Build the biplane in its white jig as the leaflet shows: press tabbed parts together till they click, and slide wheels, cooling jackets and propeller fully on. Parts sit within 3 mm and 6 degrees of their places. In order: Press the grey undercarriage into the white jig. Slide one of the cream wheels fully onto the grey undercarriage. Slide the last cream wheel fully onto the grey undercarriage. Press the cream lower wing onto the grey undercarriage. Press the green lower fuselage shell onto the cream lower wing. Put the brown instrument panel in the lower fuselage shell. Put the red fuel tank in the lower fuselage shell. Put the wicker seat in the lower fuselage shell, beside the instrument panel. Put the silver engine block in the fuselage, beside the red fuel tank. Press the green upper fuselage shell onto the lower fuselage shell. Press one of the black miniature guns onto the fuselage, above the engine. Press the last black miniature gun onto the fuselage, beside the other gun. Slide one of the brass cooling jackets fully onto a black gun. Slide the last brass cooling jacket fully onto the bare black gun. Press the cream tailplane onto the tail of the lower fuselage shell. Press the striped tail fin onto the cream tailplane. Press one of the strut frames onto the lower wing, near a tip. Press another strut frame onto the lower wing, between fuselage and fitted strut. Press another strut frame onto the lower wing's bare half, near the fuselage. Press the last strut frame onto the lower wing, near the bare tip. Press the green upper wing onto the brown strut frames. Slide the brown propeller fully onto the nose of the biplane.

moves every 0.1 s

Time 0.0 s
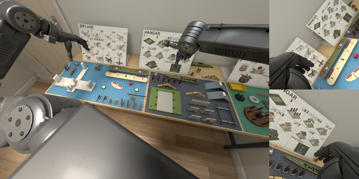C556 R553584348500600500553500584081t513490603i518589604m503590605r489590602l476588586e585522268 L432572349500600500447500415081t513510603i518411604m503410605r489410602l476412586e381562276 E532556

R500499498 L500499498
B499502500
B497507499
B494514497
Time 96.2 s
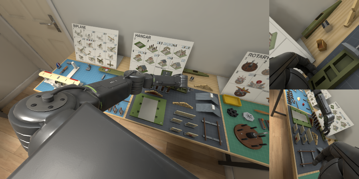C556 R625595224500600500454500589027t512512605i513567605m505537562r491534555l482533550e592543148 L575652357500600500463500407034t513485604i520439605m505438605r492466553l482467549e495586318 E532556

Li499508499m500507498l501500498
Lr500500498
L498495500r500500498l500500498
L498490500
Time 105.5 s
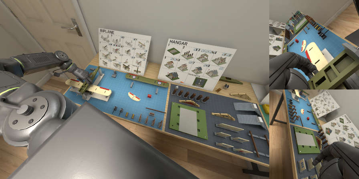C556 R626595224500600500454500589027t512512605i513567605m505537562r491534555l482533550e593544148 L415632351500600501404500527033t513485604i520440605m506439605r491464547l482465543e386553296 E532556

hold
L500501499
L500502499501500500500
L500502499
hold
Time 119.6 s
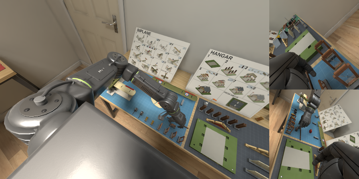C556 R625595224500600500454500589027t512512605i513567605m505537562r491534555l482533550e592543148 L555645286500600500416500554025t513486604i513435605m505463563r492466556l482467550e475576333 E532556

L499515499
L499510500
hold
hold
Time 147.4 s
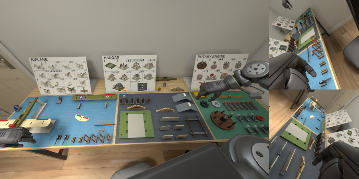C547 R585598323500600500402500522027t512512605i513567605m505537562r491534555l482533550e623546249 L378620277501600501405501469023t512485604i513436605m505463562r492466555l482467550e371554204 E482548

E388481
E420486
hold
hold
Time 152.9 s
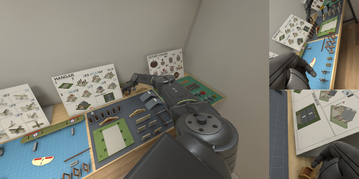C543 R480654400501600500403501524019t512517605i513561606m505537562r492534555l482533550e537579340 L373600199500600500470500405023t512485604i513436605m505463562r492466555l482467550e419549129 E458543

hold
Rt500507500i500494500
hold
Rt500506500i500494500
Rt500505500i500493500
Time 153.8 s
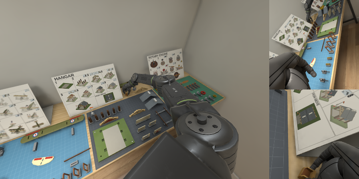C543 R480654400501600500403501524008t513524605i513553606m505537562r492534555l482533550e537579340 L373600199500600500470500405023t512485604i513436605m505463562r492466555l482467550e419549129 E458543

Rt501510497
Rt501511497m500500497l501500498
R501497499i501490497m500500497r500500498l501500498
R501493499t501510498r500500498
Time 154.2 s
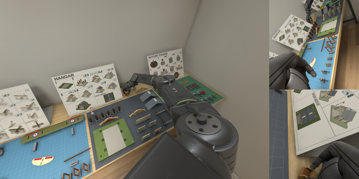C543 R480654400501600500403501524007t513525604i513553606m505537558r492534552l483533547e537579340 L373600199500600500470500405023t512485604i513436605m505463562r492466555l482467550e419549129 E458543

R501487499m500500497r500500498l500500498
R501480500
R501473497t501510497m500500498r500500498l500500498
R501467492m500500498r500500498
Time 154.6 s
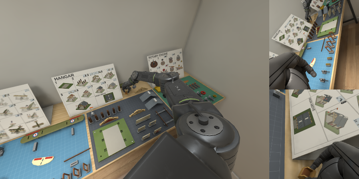C543 R480648399502600500403502524007t513525605i513553606m505537555r492533550l482533545e541575341 L373600199500600500470500405023t512485604i513436605m505463562r492466555l482467550e419549129 E458543

R503462484e530471503
R505458476e535467502
R506456469m500501499r500501499l500501499
R506458467
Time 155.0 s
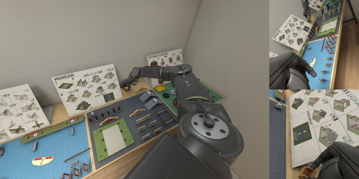C543 R481635392502600500403501524007t513525605i513553606m505537553r492534548l482533544e552566341 L373600199500600500470500405023t512485604i513436605m505463562r492466555l482467550e419549129 E458543

R505464470
R504472477
R503482485r499501499l500501500
hold
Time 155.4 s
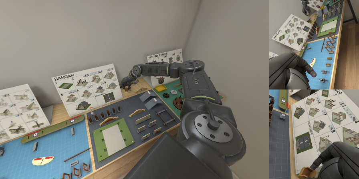C543 R482626386501600500403501524008t513525605i513553606m505538553r492535548l482534543e560560339 L373600199500600500470500405023t512485604i513436605m505463562r492466555l482467550e418549129 E458543

R501496496
hold
hold
hold
B501502503
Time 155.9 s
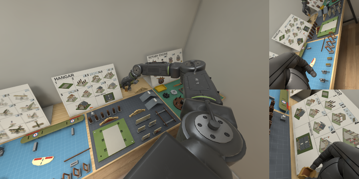C543 R482626385501600500403501524008t513525605i513553606m505538553r491535547l482535543e561559339 L373600199500600500470500405023t512485604i513436605m505463562r492466555l482467550e418549129 E458543

B504507513
B509516528
B514524542
B517531553
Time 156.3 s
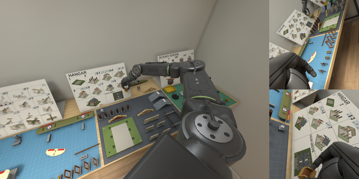C543 R481626385501600499403501524008t513525605i513553606m505538553r491535547l482535543e563559338 L372600199500600500470500405023t512485604i513436605m505463562r492466555l482467550e417549131 E458543

B519536563
B521541570
B522543573
B522542573
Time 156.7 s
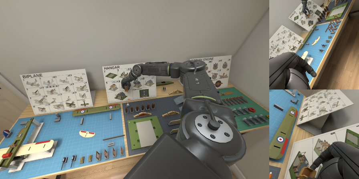C543 R482626385501600499403501524008t513525605i513553606m505538553r491535547l482535543e567559338 L373600199500600500470500405023t512485604i513436605m505463562r492466555l482467550e419549132 E458543

B521540571
B520537565
B517532555
B514525544
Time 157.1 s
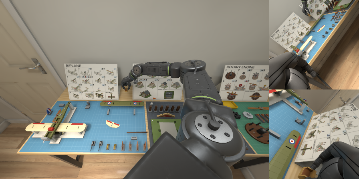C543 R482626385502600500403502524008t513525605i513553606m505538553r491535547l482535543e562559339 L374600199501600500470500405023t512485604i513436605m505463562r492466555l482467550e420549129 E458543

B510518531
B505509516
hold
hold
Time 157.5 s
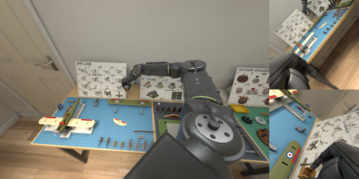C543 R483626385502600500403502524008t513525605i513553606m505538553r491535547l482535543e562559339 L374600199501600500470500405023t512485604i513436605m505463562r492466555l482467550e420549130 E458543

hold
hold
hold
hold
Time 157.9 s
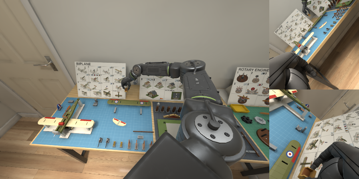C543 R482626385501600500403502524008t513525605i513553606m505538553r491535547l482535543e561559339 L373600199500600500470500405023t512485604i513436605m505463562r492466555l482467550e418549129 E458543

hold
hold
E503500
E519501
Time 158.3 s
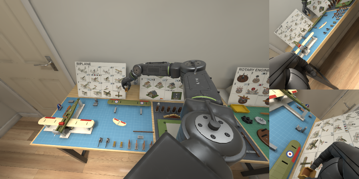C543 R482626385501600500403501524008t513525605i513553606m505538553r491535547l482535543e561559339 L373600199500600500469500405023t512485604i513436605m505463562r492466555l482467550e418549129 E458543

E549503
E583505
E613506
E631507
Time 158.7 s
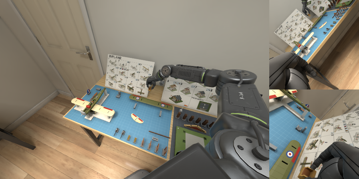C544 R527625383501600499414501551008t513525605i513553606m505538553r491535547l482535543e590559317 L370600236500600500444500417023t512485604i513436605m505463562r492466555l482467550e393549156 E474544

E634507
E620506
E593505
E557503
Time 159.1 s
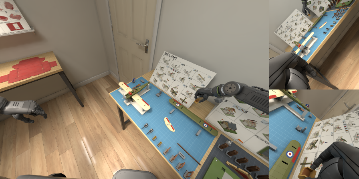C546 R605625344501600499454501589008t513525605i513553606m505538553r491535547l482535543e623558254 L394599304500600500408500460023t512485604i513436605m505463562r492466555l482467550e371548224 E507546

hold
hold
hold
hold
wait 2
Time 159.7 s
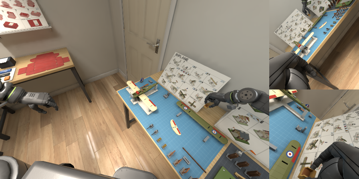C546 R612625337501600499460501592008t513525605i513553606m505538553r491535547l482535543e624558246 L399599310500600500406500466023t512485604i513436605m505463562r492466555l482467550e371548232 E510546

R494499502
R487500505500499500500
R473500512
R461500518500498500500
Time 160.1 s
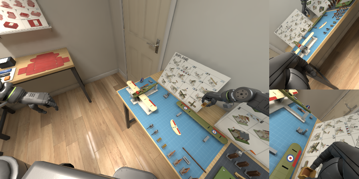C546 R607625339501600498459502591008t513525605i513553606m505538553r491535547l482535543e623558248 L399599310500600500406500466023t512485604i513436605m505463562r492466555l482467550e371548232 E510546

R445500525501497500500
R435500530501496500500e483499539
R428500533501496501500e478499545
R425500533501496501500e473499549
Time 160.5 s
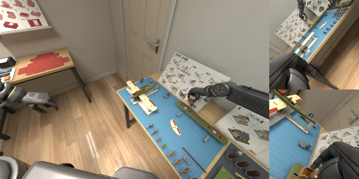C546 R587625349500600499456501590008t513525605i513553606m505538553r491535547l482535543e619558260 L399599310500600500406500466023t512485604i513436605m505463562r492466555l482467550e371548232 E510546

R424499534501496501500
R424500534501495500500
R424500534501495500500
R424500534501496501500e453504548
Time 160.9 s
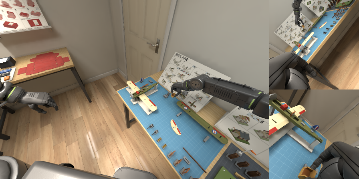C546 R565625359500600499452501587008t513525605i513553606m505538553r491535547l482535543e608559275 L399599310500600500406500466023t512485604i513436605m505463562r492466555l482467550e371548232 E510546

R424500534501496501500
R424500534501496501500
R424500534501496500500
R425500533502496500500
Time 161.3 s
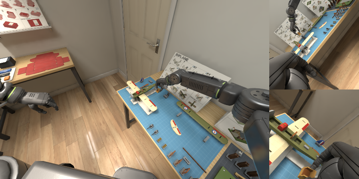C546 R538626372500600499447501585008t513525605i513553606m505538553r491535547l482535543e590561289 L399599310500600500406500466023t512485604i513436605m505463562r492466555l482467550e371548231 E510546

R429501531502496500500e429511530
R436504528502497501500e429512523
R454510520
R473514511501499501500
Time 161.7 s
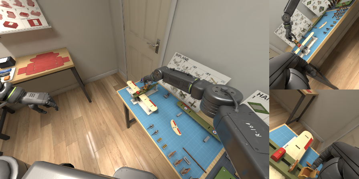C546 R519628380499600500444500583008t513525605i513553606m505538553r491535547l482535543e569565298 L399599310500600500406500466023t512485604i513436605m505463562r492466555l482467550e372548231 E510546

R489513504501499500500
hold
hold
hold
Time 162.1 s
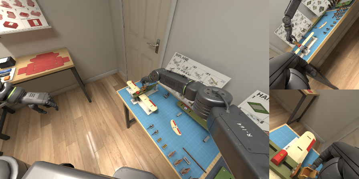C546 R517631381499600500444499583008t513525605i513553606m505538553r491535547l482535543e563568298 L399599310500600500406500466023t512485604i513436605m505463562r492466555l482467550e371548231 E510546

hold
R502501498501501500500
R504502498
R504502498
hold
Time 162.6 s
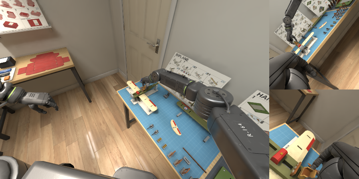C546 R517631381499600501444499583008t513525605i513553606m505538553r491535547l482535543e564568298 L399599310500600500406500466023t512485604i513436605m505463562r492466555l482467550e371548231 E510546

R501502498
R501502498
R500503498
R501503499
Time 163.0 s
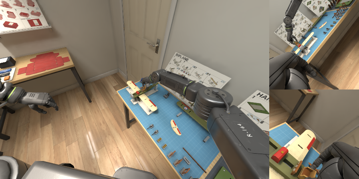C546 R518632381499600501444499583008t513525605i513553606m505538553r491535547l482535543e564569298 L399599310500600500406500466023t512485604i513436605m505463562r492466555l482467550e371548231 E510546

hold
R501501498
hold
hold
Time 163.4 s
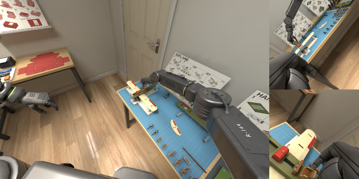C546 R518633381499600501444499583008t513525605i513553606m505538553r491535547l482535543e564569298 L399599310500600500406500466023t512485604i513436605m505463562r492466555l482467550e371548231 E510546

hold
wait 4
R501499498t500509498i501489497r500501499l500501499
hold
hold
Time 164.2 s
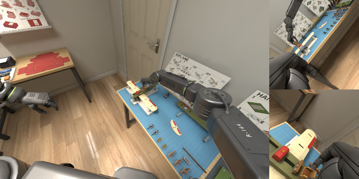C546 R518633381499600501444499583008t512525605i513553606m505538553r491536547l481536542e564569298 L399599310500600500406500466023t512485604i513436605m505463562r492466555l482467550e371548231 E510546

hold
R501501498500500499500
R500504498
R500505498499500499500
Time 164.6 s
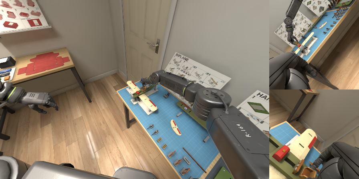C546 R518634381500600501444499583008t512525605i513553606m505538553r491536547l481536542e564569298 L399599310500600500406500466023t512485604i513436605m505463562r492466555l482467550e371548231 E510546

R501505499
R501503499
hold
hold
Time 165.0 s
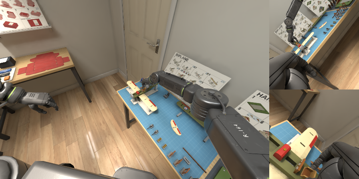C546 R518635381500600500444500583008t512525605i513553606m505538553r491536547l481536542e562570298 L399599310500600500406500466023t512485604i513436605m505463562r492466555l482467550e371548231 E510546

hold
Rt501507498i502492497
R501499498t500502499i500497499
Rt500499500i500501500
R501498498t500499500i500501500
R501494498t500498500i500502500
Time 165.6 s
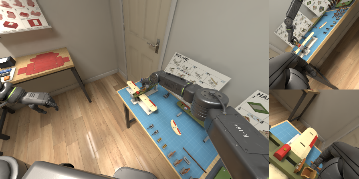C546 R518635381500600500444500583010t512523605i513555606m505538553r491536547l481536542e562570298 L399599310500600500406500466023t512485604i513436605m505463562r492466555l482467550e371548231 E510546

R501489498t500497500i500502500
R501482498t500495500i499506500m500500501r500499501l500499501
R501477498i500506500m500501503l501497502
R501470499m500498506r500500504l500499503
